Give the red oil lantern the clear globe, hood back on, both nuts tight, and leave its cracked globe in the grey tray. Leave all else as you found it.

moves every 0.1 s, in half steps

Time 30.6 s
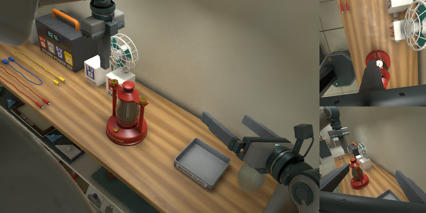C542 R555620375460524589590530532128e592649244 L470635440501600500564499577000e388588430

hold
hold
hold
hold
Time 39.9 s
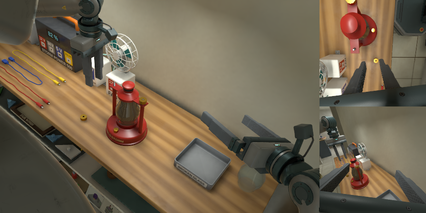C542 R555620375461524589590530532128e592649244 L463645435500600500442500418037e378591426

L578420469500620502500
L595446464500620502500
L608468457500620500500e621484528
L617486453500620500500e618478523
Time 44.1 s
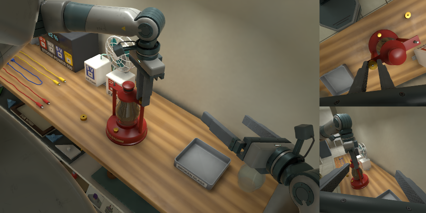C542 R555620375461524589590530532128e592649244 L503652420500600500439500579025e419594433

L498498498500364500500
L498498498500364500500e504504499
L498498498500364500500
L498498498500364500500
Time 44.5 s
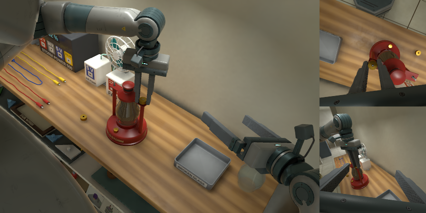C542 R555620375461524589590530532128e592649244 L503652420500600500400500507025e420595433

L498500498500364500500
L498500498500364500500
L498500498500364500500
L496500499500364500500
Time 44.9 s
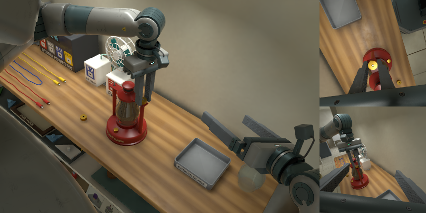C542 R555620375461524589590530532128e592649244 L503652420500600500429500430025e420597433

L496500499500364500500e504504499
L496500499500364500500
L496500499500364500500
L496500499500364500500
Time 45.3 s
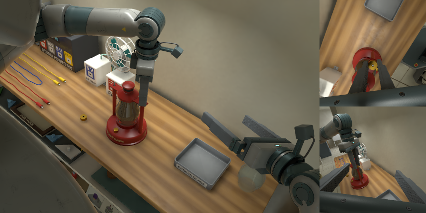C542 R555620375461524589590530532128e592649244 L503652420500600500505500400025e420598433

L496500499500364500500
L498500498500364500500
L498500498500364500500
L498500498500364500500
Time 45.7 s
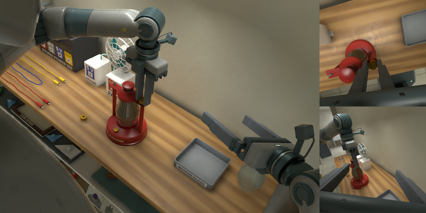C542 R555620375461524589590530532128e592649244 L503652420500600500578500438025e420600432

L498500498500366500500
L498500498500366500500
L498500498500364500500e500510498
L498500498500364500500
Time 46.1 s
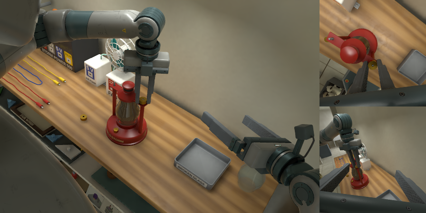C542 R555620375461524589590530532128e592649244 L503652420500600500599500517025e421602432

L498500498500364500500
L498500498500366500500
L498500498500398500500
L498500498500442500500
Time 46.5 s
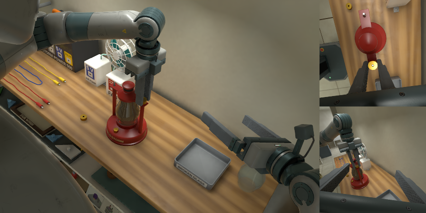C542 R555620375461524589590530532128e592649244 L503652420500600500557500582025e421604431

hold
hold
hold
L498500498500548500510e490450510
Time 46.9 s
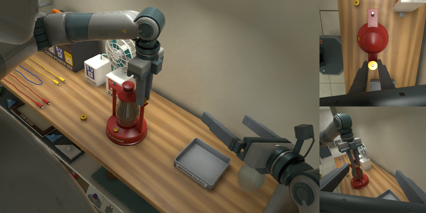C542 R555620375461524589590530532128e592649244 L503652420500600500549500587025e421604431

L498500498500594500500e485414515
L498498498500626500500e488422512
L500496498500634498500
L500498498498636498500
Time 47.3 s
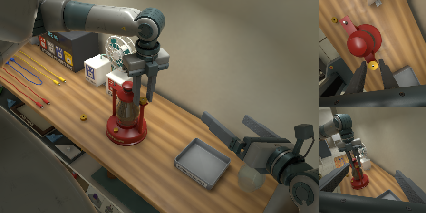C542 R555620375461524589590530532128e591649244 L503652420500600500592500538035e419593433

L498498498500636500500
L498498498500636500500e502490502
L498498498500636500500
L500498498500636500500
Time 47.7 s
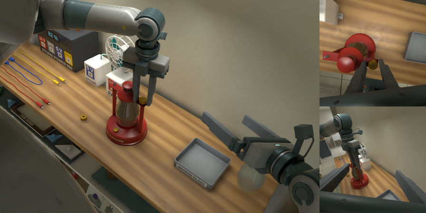C542 R555620375461524589590530532128e592649244 L503652420500600500590500456035e419591433

L500498498500636500500
L498498498500636500500
L498498498500634500500
L498498498500634500500
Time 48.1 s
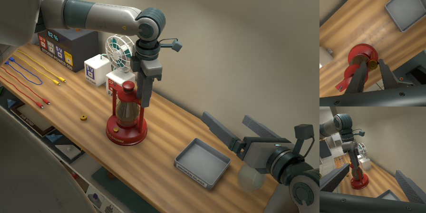C542 R555620375461524589590530532128e592649244 L503652420499600500537500407035e419591434

L498498498500636500500e500494500
L500498498500636500500
L500498498500636500500
L500500498500636500500
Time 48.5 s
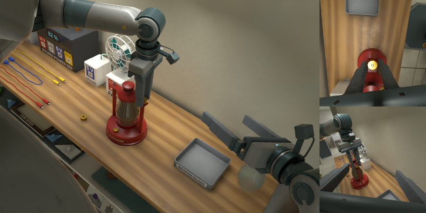C542 R555620375461524589590530532128e591648244 L503652420499600501446500416035e419590434

L498498498498636500500
L498498500498634500500
L498498498500634500500e502490502
L500498498500636500500
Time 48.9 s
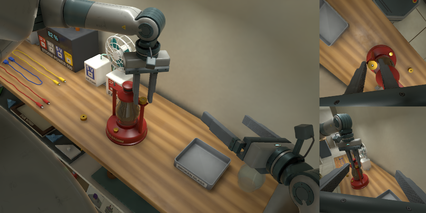C542 R555620375461524589590530532128e592649244 L503652420500600500401500484035e419589434

L498498498500636500500
L500496498500636500500
L498498498500636500500
L498498498500630500465
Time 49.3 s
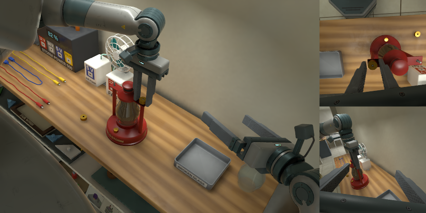C542 R555620375461524589590530532128e592650245 L503652420500600500423500563035e419588434

L498498498500560500500
L498498500500468500500e502498500
L498498500500398500500
L498498500500372500500
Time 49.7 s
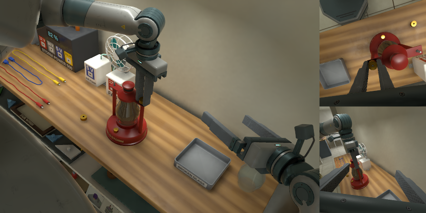C542 R555620375461524589590530532128e592649244 L503652420500600500431500572023e419588434

L498498498500364500500
L498498498500364500500
L498498498500364500500e502502500
L498498498500364500500
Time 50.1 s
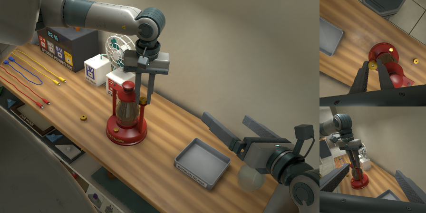C542 R555620375461524589590530532128e592649244 L503652420500600500400500498023e419589434

L496498499500364500500
L496498499500364500500
L496498499500364500500
L496498499500364500500e502504500
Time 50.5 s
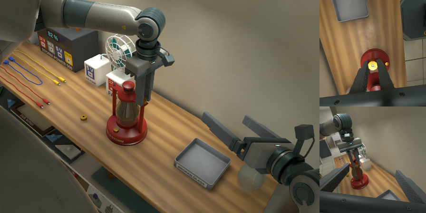C542 R555620375461524589590530532128e591648244 L503652420500600500435500424023e419590434

L496498499500364500500
L496498499500364500500
L496498499500364500500e502504500
L496498499500364500500
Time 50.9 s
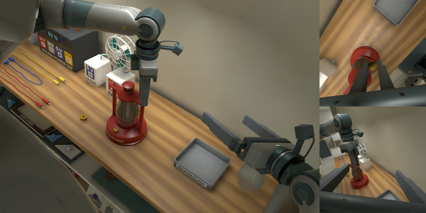C542 R555620375461524589590530532128e591648244 L503652420500600500524500403023e419591433

L496498499500364500500
L496498499500364500500
L496498499500364500500e500504500
L498498498500364500500
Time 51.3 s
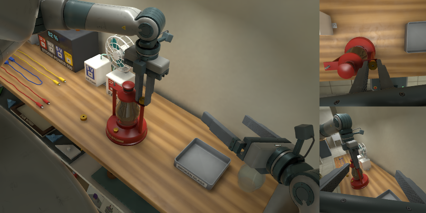C542 R555620375461524589590530532128e591648244 L503652420500600500589500454023e419591433

L498498498500366500500
L498498498500366500500
L498498498500364500500e500506500
L498498498500364500500
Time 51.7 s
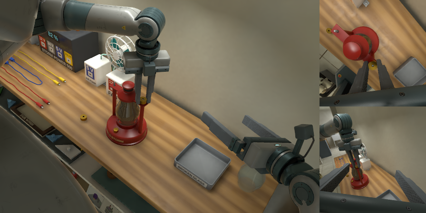C542 R555620375461524589590530532128e591649244 L503652420500600500594500535023e419592433

L498498498500364500500
L498498498500394500500
L498498498500438500500
hold
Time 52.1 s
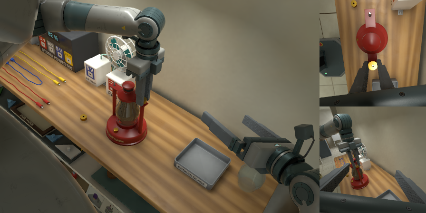C542 R555620375461524589590530532128e592649244 L503652420500600500554500584023e419593433

hold
hold
L498498498500508500512
L500498498500548500500
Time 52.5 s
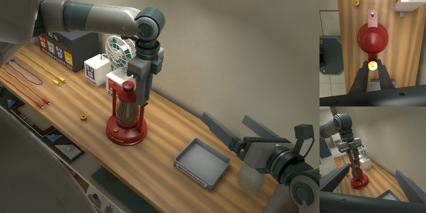C542 R555620375461524589590530532128e592649244 L503652420500600500551500586031e419593433

L500498498500594500500e502490502
L500498498500624498500
L498498498500634498500
L498498498500636500500
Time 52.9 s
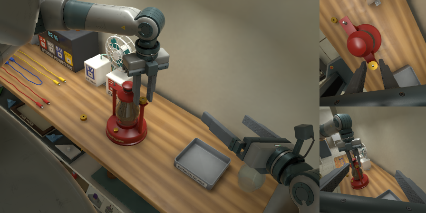C542 R555620375461524589590530532128e592649244 L503652420500600500593500537035e419592433

L498496498500638500500
L500498498500638500500
L500498498500638500500
L500498498500638500500e504490501
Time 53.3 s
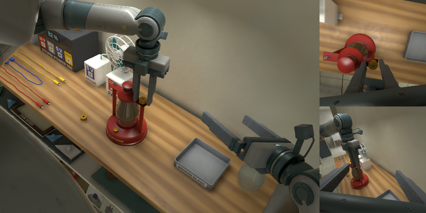C542 R555620375461524589590530532128e592649244 L503652420500600500589500454035e419592433

L498498498500638498500
L498498498500638498500
L498498498500636500500
L498498498500636500500
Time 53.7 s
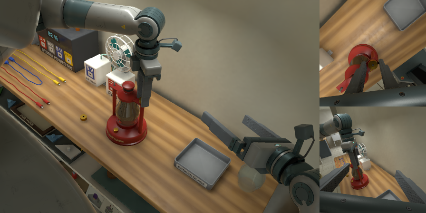C542 R555620375461524589590530532128e592649244 L503652420500600500524500403035e419590434

L500498498500638500500
L500498498500638500500e500494500
L500498498500638500500
L498498498500638500500
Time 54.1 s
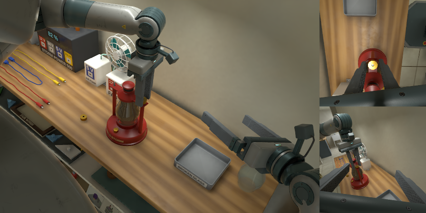C542 R555620375461524589590530532128e592648244 L503651420500600500442500418035e419589434

L498500498500638500500
L498498498500636500500
L500498498500636500500
L498498498500638500500
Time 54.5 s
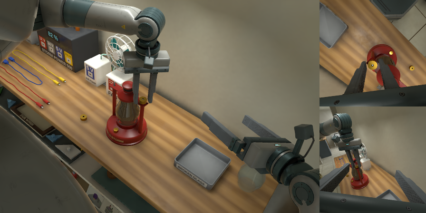C542 R555620375461524589590530532128e591648244 L503652420500600500401500490035e419589434

L498498498500638500500e504490501
Re501504506 L498498498500628500465
L500498498500552500500
L498496500500460500500
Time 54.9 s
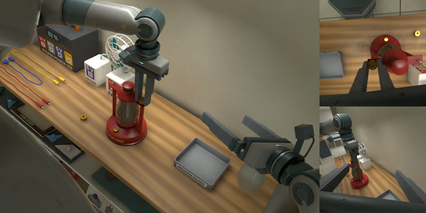C542 R555620375461524589590530532128e592649244 L503652420500600500417500556023e419587434

L498496500500392500500
L498496500500368500500
L498496500500362500500
L498496498500362500500
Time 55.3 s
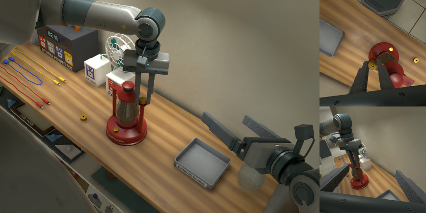C542 R555620375461524589590530532128e592649244 L503652420500600500401500489023e419588434

L498496498500360500500
L498496498500360500500
L498496498500362500500
L498496498500362500500
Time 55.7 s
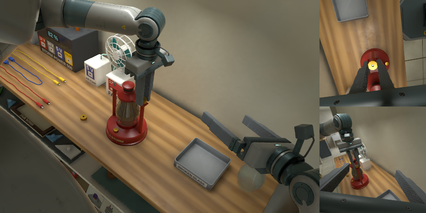C542 R555620375461524589590530532128e592649244 L503652420500600500443500418023e419590434

L498496498500362500500e502502500
L498496498500362500500
L498496498500364500500
L498496498500362500500
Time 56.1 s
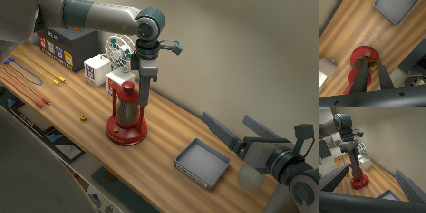C542 R555620375461524589590530532128e591649244 L503652420500600500525500403023e419590433

L498496498500362500500e502504500
L498496498500362500500
L498496498500362500500
L498496498500362500500
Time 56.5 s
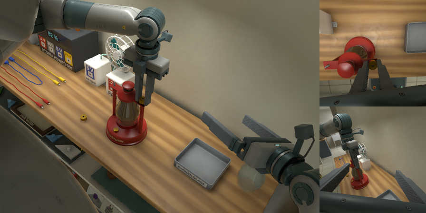C542 R555620375461524589590530532128e591649244 L503652420500600500590500456023e419591433

L498496498500362500500e500504500
L498496498500364500500
L498496498500364500500
L498496498500362500500
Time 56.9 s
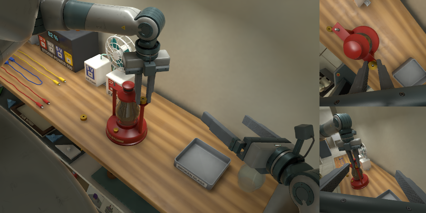C542 R555620375461524589590530532128e591649244 L503652420500600500593500538023e419592433

L498496498500364500500e500504500
L498496498500400500500
L498496498500448500500
hold
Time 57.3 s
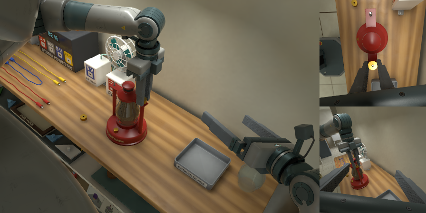C542 R555620375461524589590530532128e591649244 L503652420500600500551500586023e419593433

L498496498500496500500
hold
hold
L498496498500548500512
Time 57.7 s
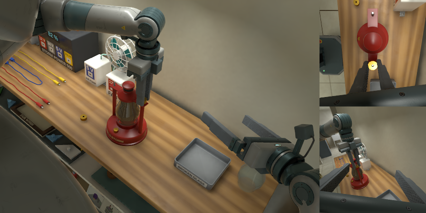C542 R555620375461524589590530532128e591649244 L503652420500600500550500587023e419593433

L498496498500596500500
L498496498500628500500
L498496498500636500500
L498496498500638500500e502490502
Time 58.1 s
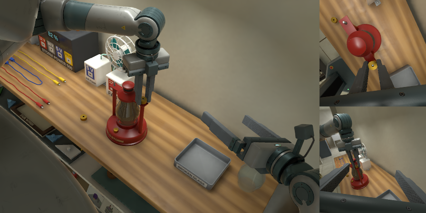C542 R555620375461524589590530532128e591649244 L503652420500600500593500537023e419592433

L498496498500638500500
L498498498500638500500
L498498500500638500500
L498498498500638500500
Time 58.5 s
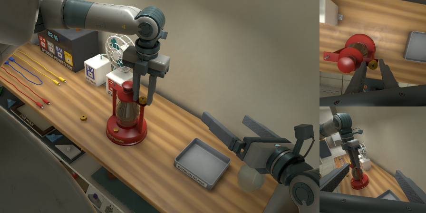C542 R555620375461524589590530532128e592649244 L503651420500600500589500454035e419591433

L498498498500636500500
L498498498500636500500e506490501
L500498498500638500500
L500498498500638500500
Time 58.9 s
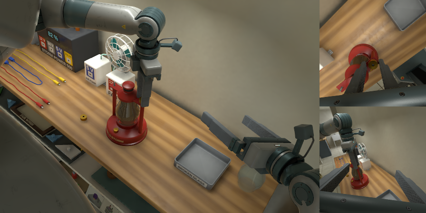C542 R555620375461524589590530532128e592650245 L503652420499600500524500403035e419590434

L500498498500638500500
L498498498500638500500
L498498498500638500500
L498498498500636500500e502494500
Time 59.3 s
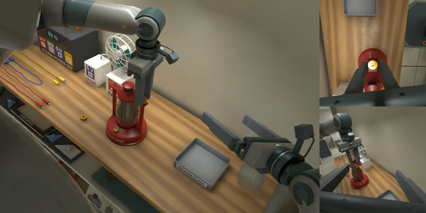C542 R555620375461524589590530532128e592650245 L503651420500600500451500413035e419589434

L498498498500636500500
L500498498500638500500
L500500498500638500500
L500498498500638500500
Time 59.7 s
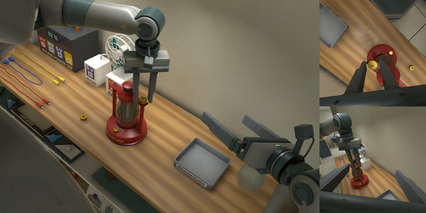C542 R555620375461524589590530532128e591649244 L503651420500600501401500490035e419589434

L498498498500638500500
L498498498500626500465
L498498498500552500500e502494500
Re501500504 L498498498500462500500
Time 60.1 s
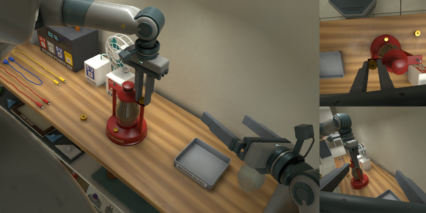C542 R555620375461524589590530532128e591649244 L503651420501600500417500556023e419588434

L498498498500396500500
L498498498500372500500e508500500
L498498498500366500500
L498498498500366500500
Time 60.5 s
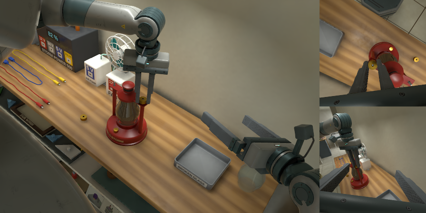C542 R555620375461524589590530532128e592650245 L503651420500600500400500491023e419588434

L498498498500366500500
L498498498500366500500
L498498498500366500500
L498498498500366500500
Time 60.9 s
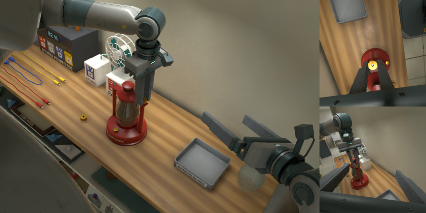C542 R555620375461524589590530532128e592650245 L503651420500600500440500420023e419589434

L498498498500366500500
L498498498500366500500e502498500
L498498498500366500500
L498498498500366500500
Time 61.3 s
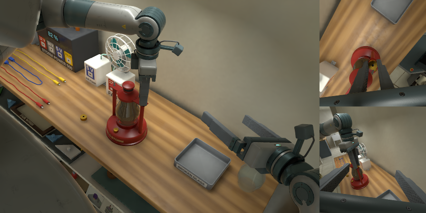C542 R555620375461524589590530532128e592649244 L503651420500600500519500402023e419589434

L498498498500366500500
L498498498500366500500
L498496498500366500500
L498496498500366500500
